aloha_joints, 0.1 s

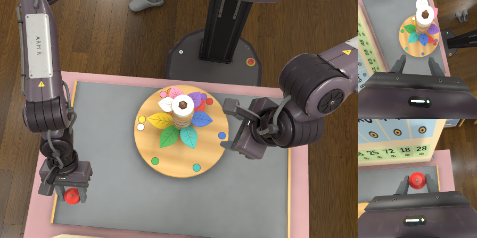R joints 95 51 -107 70 -44 -3 106, 714 -358 169, 58 5 -82, 9 -100 0, 43. L joints 125 20 -111 83 -67 47 53, 515 11 348, -10 -33 -94, -95 30 0, 61. Torso joints 760. Base. Camera 676 -87 1044, -24 -3 -97, -15 99 0
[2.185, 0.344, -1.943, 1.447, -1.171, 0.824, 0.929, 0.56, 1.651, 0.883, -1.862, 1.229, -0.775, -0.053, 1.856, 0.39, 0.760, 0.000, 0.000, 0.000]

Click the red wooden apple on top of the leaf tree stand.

[2.219, 0.373, -2.053, 1.361, -1.201, 0.899, 0.768, 0.56, 1.754, 0.964, -1.822, 1.408, -0.895, -0.050, 1.845, 0.30, 0.760, 0.000, 0.000, 0.000]
